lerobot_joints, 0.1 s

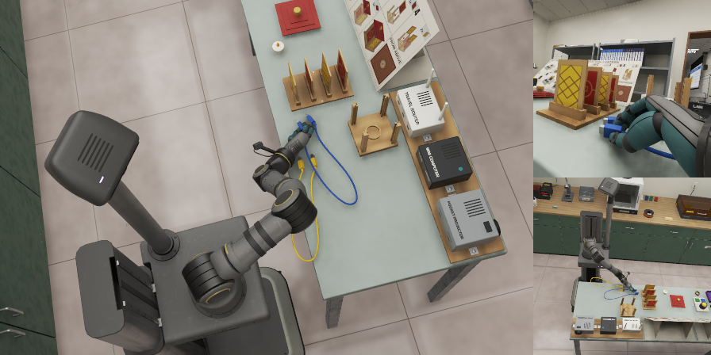R joints -15 71 41 108 1 -70 1, 405 434 16, 30 73 -61, 88 4 48, 7, tips 13 29 104, 20 48 105, 5 49 105. Torso joints 584. Base. Camera 234 -358 1705, 2 37 -93, 97 -24 -8
{"j1.pos": -15.2, "j2.pos": 71.5, "j3.pos": 40.5, "j4.pos": 108.2, "j5.pos": 1.1, "j6.pos": -70.4, "j7.pos": 1.2, "grip.pos": 9, "thumb_x.pos": 13.0, "thumb_y.pos": 29.0, "thumb_z.pos": 103.9, "index_x.pos": 19.7, "index_y.pos": 48.5, "index_z.pos": 105.1, "middle_x.pos": 5.2, "middle_y.pos": 48.7, "middle_z.pos": 104.9, "t1.pos": 583.9, "forward.pos": 0.0, "left.pos": 0.0, "turn_left.pos": 0.0}

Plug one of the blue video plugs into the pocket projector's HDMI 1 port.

{"j1.pos": -14.6, "j2.pos": 69.8, "j3.pos": 41.3, "j4.pos": 109.5, "j5.pos": 2.1, "j6.pos": -70.1, "j7.pos": 0.8, "grip.pos": 0, "thumb_x.pos": 13.3, "thumb_y.pos": 39.1, "thumb_z.pos": 100.7, "index_x.pos": 18.3, "index_y.pos": 42.8, "index_z.pos": 103.0, "middle_x.pos": 4.9, "middle_y.pos": 43.9, "middle_z.pos": 102.5, "t1.pos": 583.9, "forward.pos": 0.0, "left.pos": -0.1, "turn_left.pos": 0.0}
